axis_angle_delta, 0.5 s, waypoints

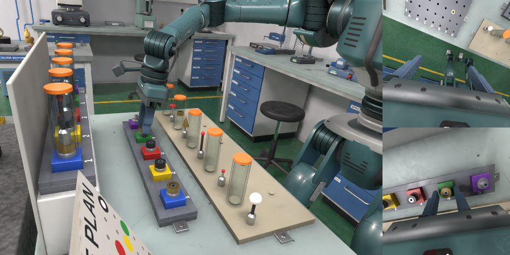R 553 -297 910, 17 -3 -98, -15 -99 0, 36. L 370 251 1159, 0 0 -100, 0 -100 0, 110. Base. Camera 794 304 1213, -49 -76 -42, -86 51 8

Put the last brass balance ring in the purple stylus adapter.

right position: -1.4 -1.0 3.7; rotation: -0.40 -0.74 -0.54 0.8; gripper: 4.4
